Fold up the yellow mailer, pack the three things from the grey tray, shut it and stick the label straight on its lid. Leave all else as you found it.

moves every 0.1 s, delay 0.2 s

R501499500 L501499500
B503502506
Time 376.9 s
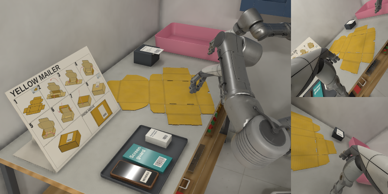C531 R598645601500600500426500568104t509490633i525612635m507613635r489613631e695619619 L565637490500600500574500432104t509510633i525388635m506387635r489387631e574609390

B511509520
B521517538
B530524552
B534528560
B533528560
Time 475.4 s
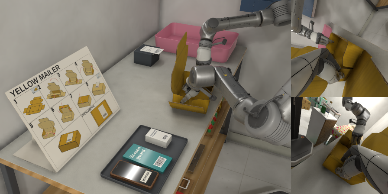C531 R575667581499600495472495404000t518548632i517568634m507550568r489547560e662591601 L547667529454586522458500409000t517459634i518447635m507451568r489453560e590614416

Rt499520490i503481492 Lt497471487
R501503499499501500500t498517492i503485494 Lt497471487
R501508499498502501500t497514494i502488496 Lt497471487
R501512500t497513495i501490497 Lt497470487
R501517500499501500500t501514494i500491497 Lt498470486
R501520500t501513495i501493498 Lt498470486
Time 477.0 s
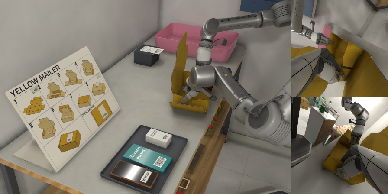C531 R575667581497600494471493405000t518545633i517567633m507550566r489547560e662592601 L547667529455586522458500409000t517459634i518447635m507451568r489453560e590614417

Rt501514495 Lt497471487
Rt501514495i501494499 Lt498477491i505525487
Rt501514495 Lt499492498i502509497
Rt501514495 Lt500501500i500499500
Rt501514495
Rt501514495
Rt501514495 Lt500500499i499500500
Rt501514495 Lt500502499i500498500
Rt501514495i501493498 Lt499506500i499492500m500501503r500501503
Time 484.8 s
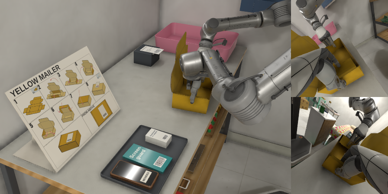C531 R575667581497600494471493405000t518545634i517567634m507550567r489547560e663592601 L558665531498600493471493405030t513481634i516418635m507453580r489457571e572601428

Rt499514495 Lt501497499
Rt499514495 Li500501500
Rt499514495
Rt499514494 Lt501496500
Rt499514494 L500500500t501494500i501506500
Rt499514495 L500501499499500500500t501492499i501508499m500500499r500500499
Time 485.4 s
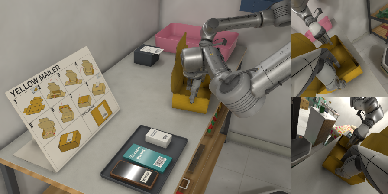C531 R575667581497600494471493405000t518545634i517567634m507550567r489547560e663592601 L558665531497599489470488405029t513481634i516418635m507453580r489457571e571601430

Rt498514495 L500502498498500501500t501492499m500500498r500500498
Rt498514495 L500503497497500501500t500492499i500507499m500500497r500500497
Rt498514495 L499504497t500492499i500507499
Rt498514495 L499504497t500493499m500500498r500499498
Rt498514495 L499504496t500492499i501508499
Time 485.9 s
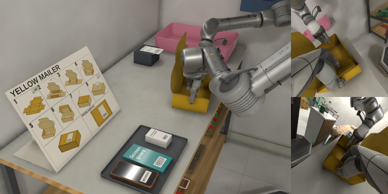C531 R575667581497600494471493405000t518545634i517567634m507550567r489547560e663592601 L558666530496599486471485406023t514477633i516423635m507453577r489457568e571600431

Rt498514495 L499503496t500492499i501509499m500500499
Rt498514494 L499503496t500491499i502510498m500500499r500500499
Rt498514494 L499502496502500500500t499491499i501511498m500500499
Rt498514495 L499501496503500499500t499490498i501512497m500499498r500500499
Rt498514495 L499500495505500498500t499489497i501512497r500500499
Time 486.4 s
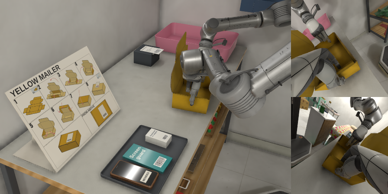C531 R575667581497600494471493405000t518545634i517567634m507550567r489547560e663592601 L557668529496599488471487405012t515470633i517430634m507453575r489456566e571601429

Rt498514495 L499499495506500498500t499489497i501511497
Rt498514495 L499499495507500498500t499489497i502511497m500500499r500500499
Rt498514494 L499498496507500497500t499489498i502512497
Rt498514495 L499499494508500497500t499488497i502514496r500499499
Rt498514495 L499498494508500497500t498488497i502517495m500500499r500499499
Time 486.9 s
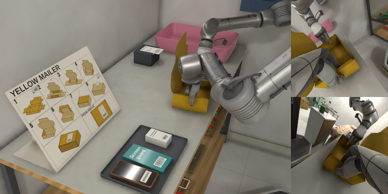C531 R575667581497600494471493405000t518545634i517567634m507550567r489547560e663592601 L556667527500600499470499405005t516463632i517433634m507453573r489456565e573602423

Rt498514495 Lt499488496i503520493r500499499
Rt498514495 Lt498487496i503523492m500500499r500500499
Rt498513495 L500500498500500500500t498486496i503525491m500500499r500500499
Rt498513495 Lt498485495i504525490r500500499
Rt498514495 Lt499483494i505525490m500499499r500500499
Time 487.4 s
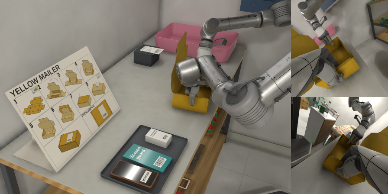C531 R575667581497600494471493405000t518545634i517567634m507550567r489547560e663592601 L556667527502600505470506405003t517462632i516433635m507453571r489455564e574602420

Rt498514495 Lt498482493i505526489r500500499
Rt498514494 Lt498482493i504527489m500499499
Rt498514494 Lt498482492i501528487m500500499r500499499
Rt498514494 Lt499481492i502529487
Rt498514495 Lt498480491i502529486m500500499r500499499
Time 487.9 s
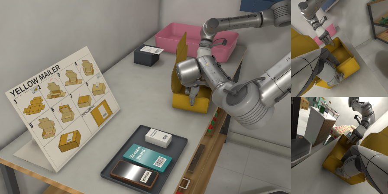C531 R575667581497600494471493405000t518545634i517567634m507550567r489547560e663592601 L556667526502600505471506405001t517460632i520434635m507452570r489454562e574602419

Rt498514495 Lt499479491m500500499
Rt498514495 Lt499479491m500500499r500500499
Rt498514495 Lt499477491i504527487
Rt498514495 Lt499477491i503525488
Rt498514495 Lt499477490
